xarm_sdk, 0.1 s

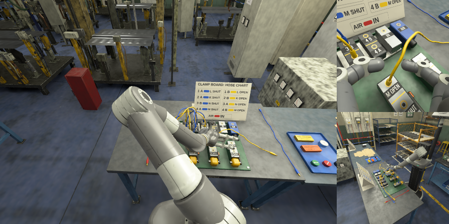R 504 -283 144, 45 -74 -50, -82 -56 10, 29, tips 0 -27 158, 30 125 157, 0 25 160, -30 124 158. Base. Head -13 45. Camera 19 138 904, 69 -16 -71, -22 -97 0
arm.set_servo_cartesian([504.5, -283.3, 144.4, 169.2, -59.4, -46.4])
arm.set_gripper_position(161)
arm.move_thumb(0.0, -27.1, 157.8)
arm.move_index(30.3, 125.0, 156.8)
arm.move_middle(0.0, 25.0, 160.1)
arm.move_ring(-30.3, 123.6, 158.0)
base.move(0.0, 0.0, 0.0)
head.move(-12.9, 45.2)

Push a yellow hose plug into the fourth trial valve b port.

arm.set_servo_cartesian([519.2, -301.6, 178.3, 170.3, -52.3, -47.8])
arm.set_gripper_position(152)
arm.move_thumb(0.0, -27.0, 158.3)
arm.move_index(30.3, 125.0, 156.9)
arm.move_middle(0.0, 24.6, 160.2)
arm.move_ring(-30.3, 125.0, 157.1)
